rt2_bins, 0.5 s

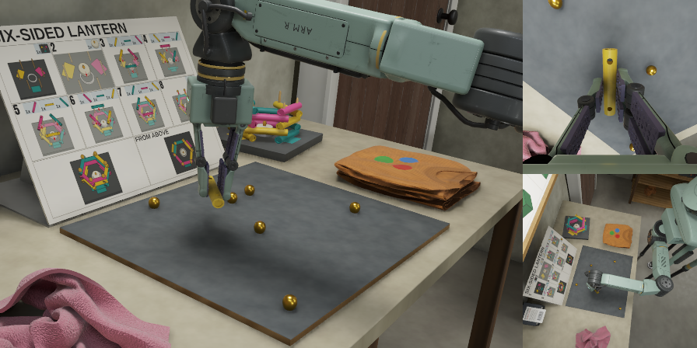R 664 286 87, 0 0 -100, -83 -56 0, 16. Base. Camera 312 1091 415, 31 -89 -33, -93 -36 8

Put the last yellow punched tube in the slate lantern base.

0 149 41 151 128 128 184 230 128 128 128
